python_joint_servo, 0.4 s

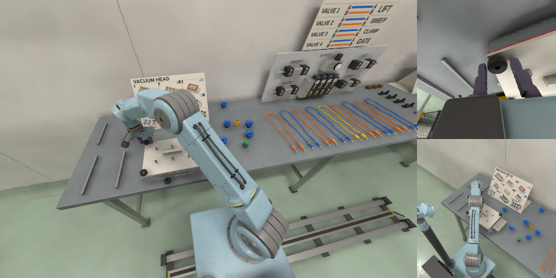R joints -34 48 11 72 -29 72 36, 541 402 81, 0 1 -100, -17 -99 -1, 39. Torso joints 499. Base. Camera 16 168 624, 65 -14 -75, -21 -98 0
arm.servo_j([-0.593, 0.832, 0.193, 1.256, -0.506, 1.251, 0.624])
arm.gripper.move(0.039)
torso.move(0.499)
base.move(0.000, 0.000, 0.000)

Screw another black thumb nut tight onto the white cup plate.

arm.servo_j([-0.496, 0.821, 0.376, 1.324, -0.652, 1.241, -0.123])
